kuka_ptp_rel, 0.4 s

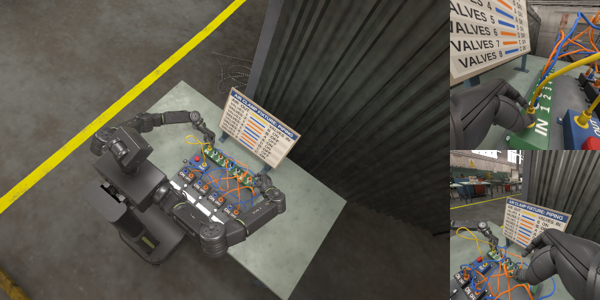R joints 18 132 -34 98 0 65 142, 371 -422 435, -15 55 -82, 97 26 0, 14, tips 13 21 105, 13 58 105, 6 36 62, -8 33 56, -18 33 50. L joints 53 11 -67 50 115 -56 -26, 524 -69 72, -55 -49 -67, -64 77 -4, 3, tips 15 -27 104, 14 -48 105, 6 -38 53, -8 -36 47, -18 -35 43. Torso joints 846. Base. Camera -108 -485 1652, 38 19 -90, 62 -78 10

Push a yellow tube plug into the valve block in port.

R: PTP_REL {A1 -0.35, A2 -0.13, A3 0.28, A4 -0.24, A5 -0.01, A6 0.01, A7 0.07}
R: GRIP(14.1)
L: PTP_REL {A1 -0.37, A2 -1.43, A3 0.60, A4 -3.16, A5 0.21, A6 -0.66, A7 -2.21}
L: GRIP(0.0)
